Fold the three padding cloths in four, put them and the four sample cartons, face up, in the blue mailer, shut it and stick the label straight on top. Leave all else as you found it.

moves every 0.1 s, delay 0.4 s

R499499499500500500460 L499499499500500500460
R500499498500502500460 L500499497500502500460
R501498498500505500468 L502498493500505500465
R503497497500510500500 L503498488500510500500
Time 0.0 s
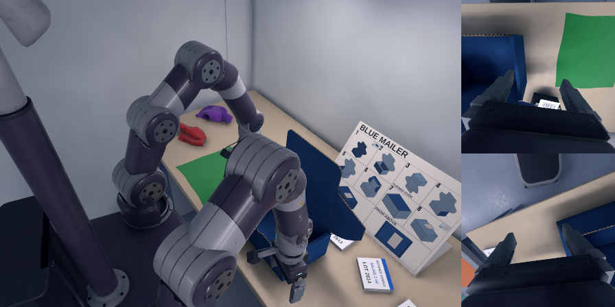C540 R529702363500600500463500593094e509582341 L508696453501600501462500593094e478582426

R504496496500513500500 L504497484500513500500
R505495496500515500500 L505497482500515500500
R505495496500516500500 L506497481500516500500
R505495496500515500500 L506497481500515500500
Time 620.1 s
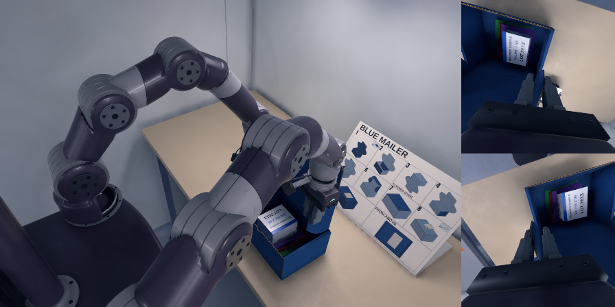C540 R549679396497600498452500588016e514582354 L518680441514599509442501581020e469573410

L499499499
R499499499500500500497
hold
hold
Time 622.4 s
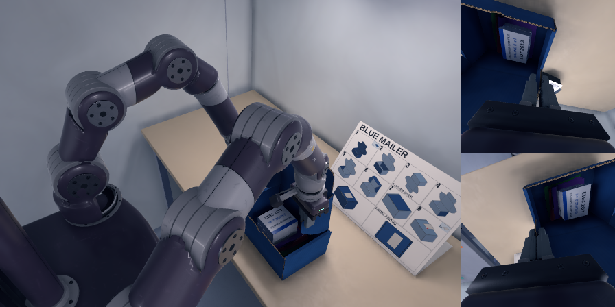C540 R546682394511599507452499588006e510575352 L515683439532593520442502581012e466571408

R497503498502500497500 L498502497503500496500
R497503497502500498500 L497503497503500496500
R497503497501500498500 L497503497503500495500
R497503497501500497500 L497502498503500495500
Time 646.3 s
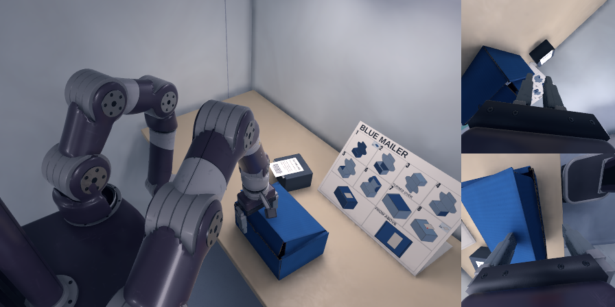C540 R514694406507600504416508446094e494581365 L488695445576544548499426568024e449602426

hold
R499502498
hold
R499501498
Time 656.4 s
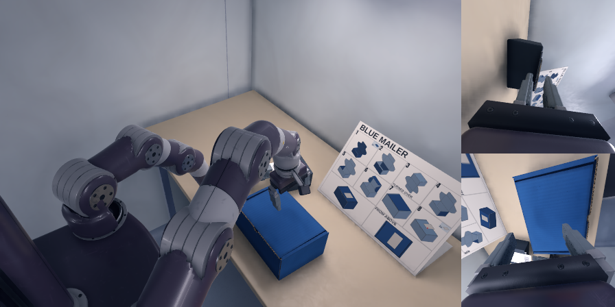C540 R539685420517598511417520447094e501593361 L530715481595500530500400500024e454657433

L505499501
L505499501
L504499500
L503499499
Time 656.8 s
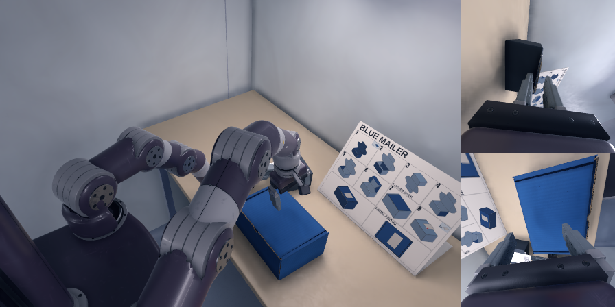C540 R539685420517598511417520447094e501593361 L532715482595500530500400500024e455658432

L501498499
hold
hold
L500498499499500500476
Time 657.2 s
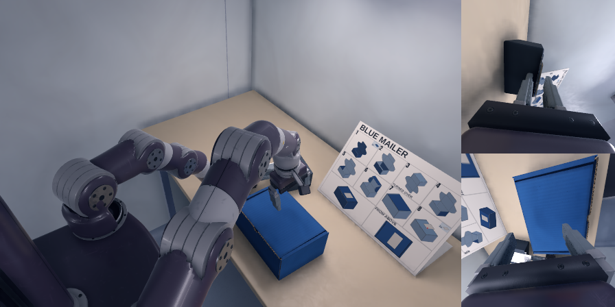C540 R539685420517598511417520447094e501593361 L534715482595500530500400500024e455659432

hold
hold
R500499498 L500500498500500500500
hold
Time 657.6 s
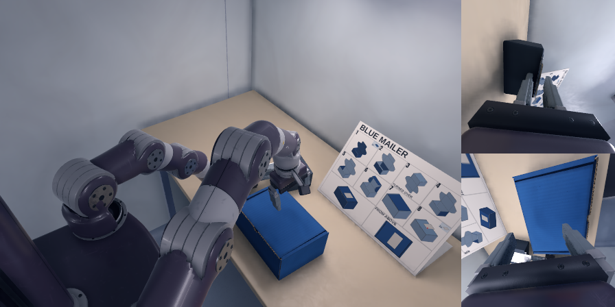C540 R539685420517598511417520447094e501593361 L535715483595500530500400500023e456659432

hold
hold
L499499498
L497498497
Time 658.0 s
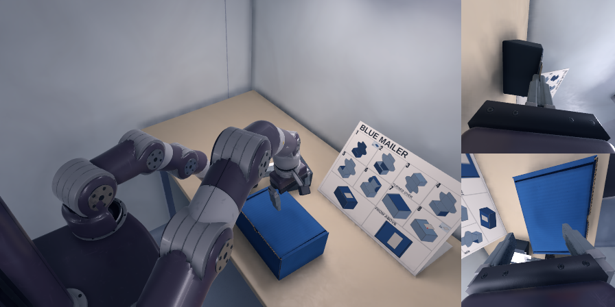C540 R539685420517598511417520447094e501593361 L535715483595500530500400500000e456659432

L496497497
L495496497
L495494497
L496494497
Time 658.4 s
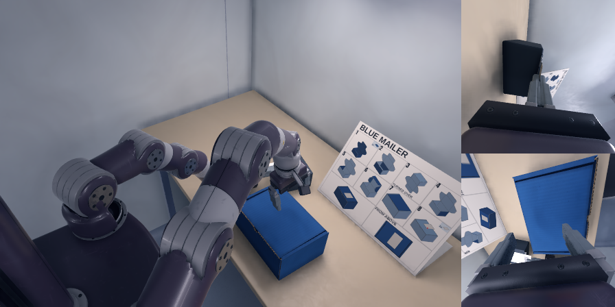C540 R539685420517598511417520447094e501593361 L535715483595500530500400500000e456659432

L497495497
L497495498
L496495498
L496493498
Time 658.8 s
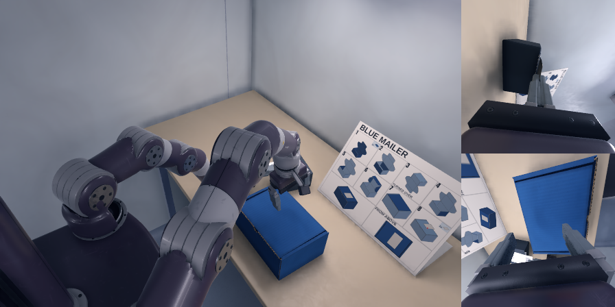C540 R538685420517598511417520447094e501593361 L533714482595500530500400500000e455657433

L496494497
L497494498
L498495498
L499496498
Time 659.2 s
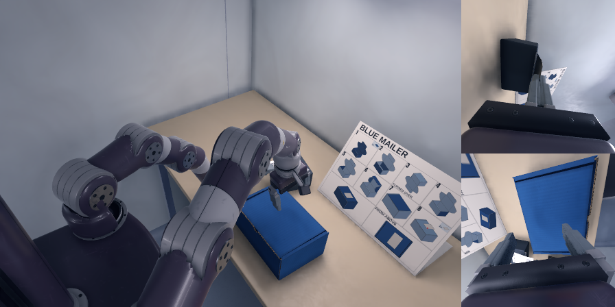C540 R539685420517598511417520447094e501593361 L531712481595500530500400500000e455654433

hold
hold
R500499498500500500460 L499498499
R501498496500500500460 L499492499
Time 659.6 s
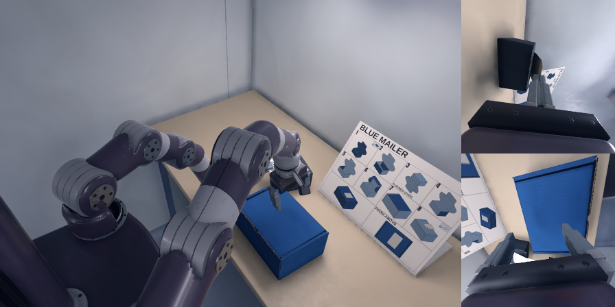C540 R539685420517598511417520447094e501593361 L530710481595500530500400500000e455651434

R504498493501500499460 L498486498
R507497490501500499460 L497478497
R509497488501500499461 L495473496500499500500
R510497487 L493470495
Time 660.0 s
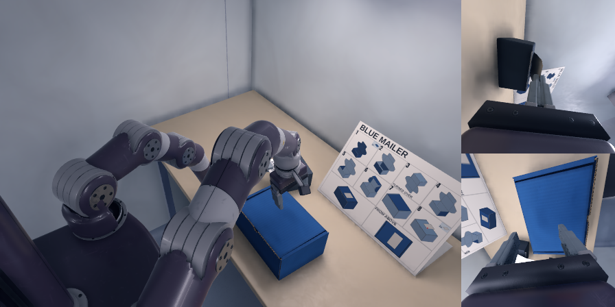C540 R539685420517598510417520447079e501593361 L530710481595500530500400500000e454651434

R510498486501500499500 L491471493501499500500
R510498487 L490474489501498500500
R510499487500500499500 L489477486500497500500
R509499488 L489479482500496500500
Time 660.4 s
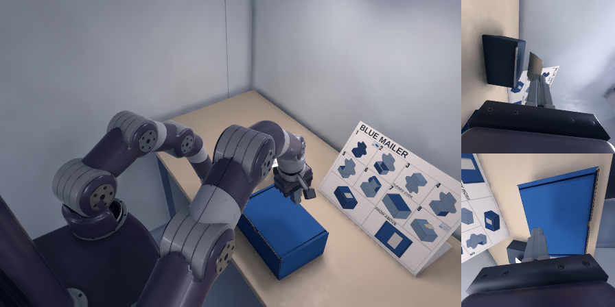C540 R542685416518598512418522448000e502590359 L528700480595500532500400500000e455641435

R507499489 L489482478501496499500
R507500490501500499500 L488486476501497499500
R507500491 L489488477500497499500
R505499493 L491491480500498499500
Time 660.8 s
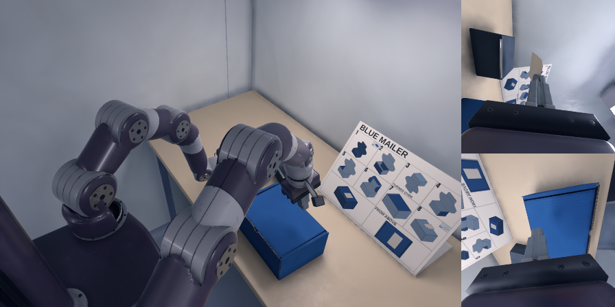C540 R547684411520597512418523448000e505588356 L523690476593501536501400500000e453627433

R503499495 L494494485500499500500
L497497492
L499499496
hold
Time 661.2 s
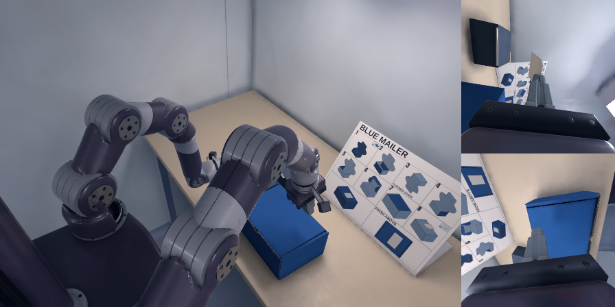C540 R550685407520597513418524448000e506587354 L518684466591500541500400500000e453619428

hold
L500499493501499500500
L500499485
L500500478500498499500
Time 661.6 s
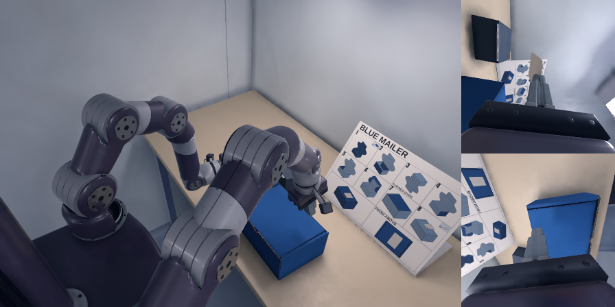C540 R550685406520597513418524448000e507587354 L516684464591501542501400500000e453617427

L501502473500498499500
L502502471501498500500
L502501471501497500500
L503503471
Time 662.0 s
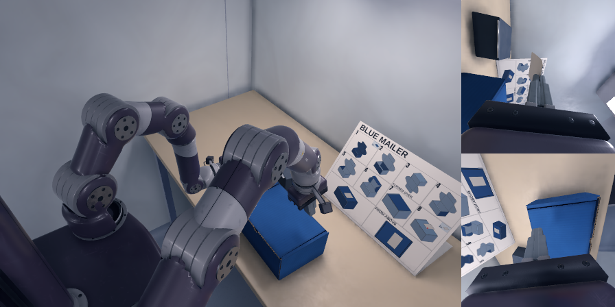C540 R550685406520597513418524448000e507587354 L516684460590500543500400500000e455616425

L504503471500498499500
L504504471500497499500
L505503472501497500500
L506504472501498500500
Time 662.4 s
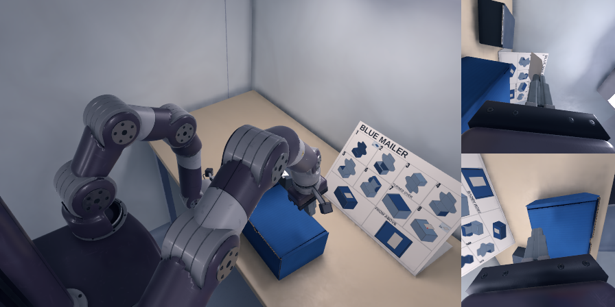C540 R550685406520597513418524448000e507587354 L517685449589500546500400500000e460617417

L506504472500498500500
L507504472
L507505472500498500500
L508506473
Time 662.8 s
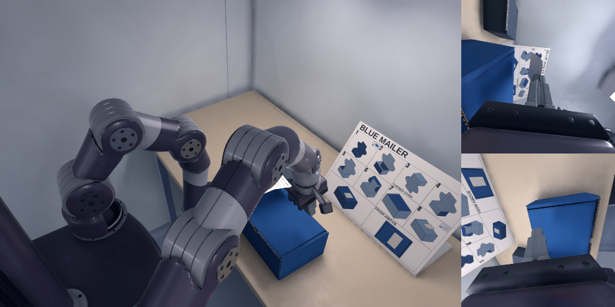C540 R550685406520597513418524448000e507587354 L519687435587500550500400499000e467619407

L508506473501498500500
L509507474
L509509476500499500500
L507508481500499500500
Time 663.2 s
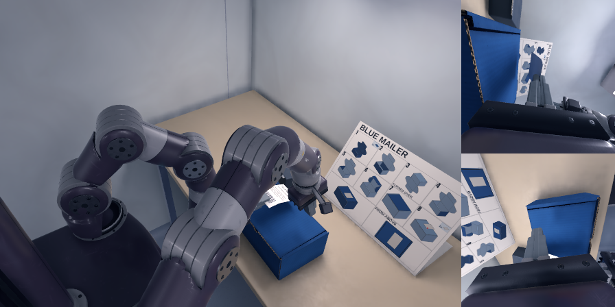C540 R550685406520597513418524448000e507587354 L522690423585500552500400500000e472621394

L505507487500499500500
L502504493
hold
hold
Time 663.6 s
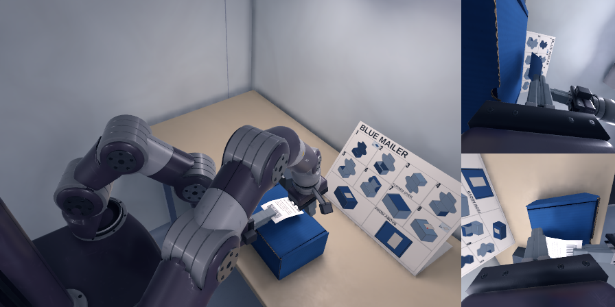C540 R550685406520597513418524448000e507587354 L526694412584499554500400499000e476625381

hold
hold
hold
hold
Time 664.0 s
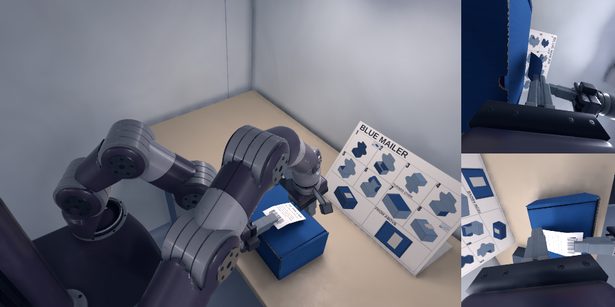C540 R550685406520597513418524448000e507587354 L527695409584499555500400499000e476628377

L499500500
hold
hold
L499499500
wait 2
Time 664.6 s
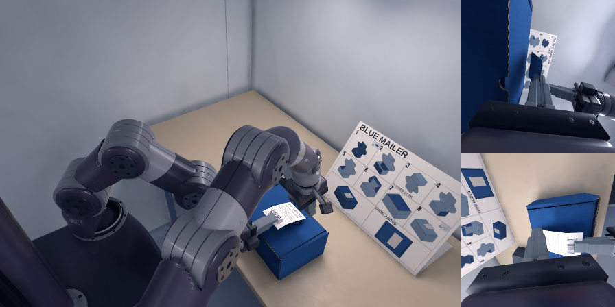C540 R550685406520597513418524448000e507587354 L527695409584499555500400499000e476628377

L499500499
L499501499
L499502499
L499503500
L500503500499500500500
L500504499
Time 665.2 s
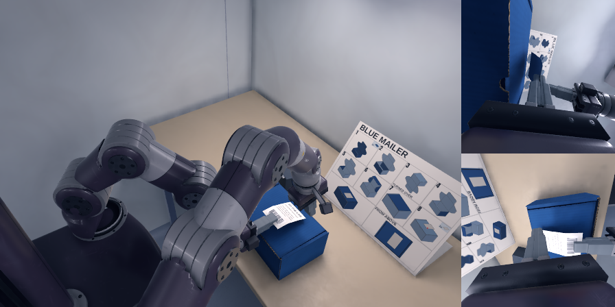C540 R550685406520597513418524448000e507587354 L527695410584499555500400499000e476628377

L499504499499499501500
L498503499498499503500
L498502498497500504500
L498502498497500505500
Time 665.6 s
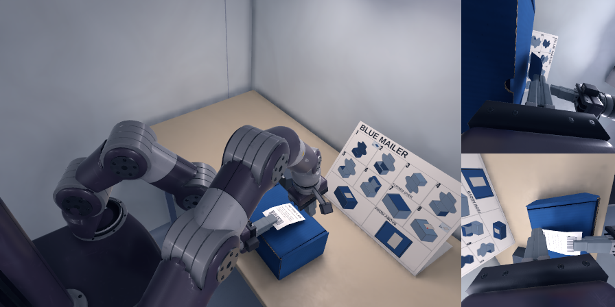C540 R550685406520597513418524448000e507587354 L527697410584500555500400500000e477629377

L498502499497500505500
L498502499496500505500
L499501499496500505500
L499501499497500505500
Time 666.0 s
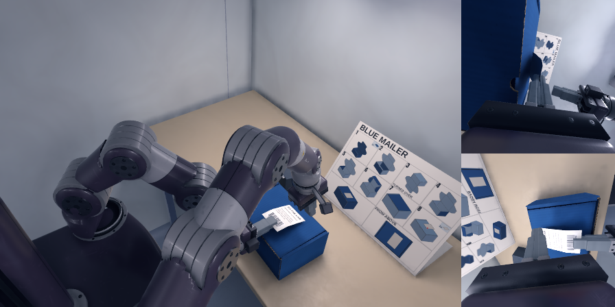C540 R550685406520597513418524448000e507587354 L527699409583504555503400503000e477628377

L499501500497500505500
L499501500497500504500
L499501499497500504500
L499501499497500503500
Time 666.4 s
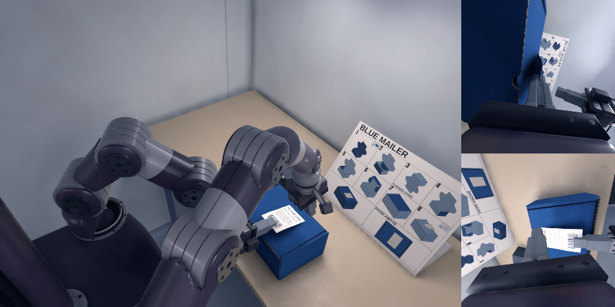C540 R550685406520597513418524448000e507587354 L526700409583513555510401507000e477624377

L499500499498500502500
hold
hold
R498501503
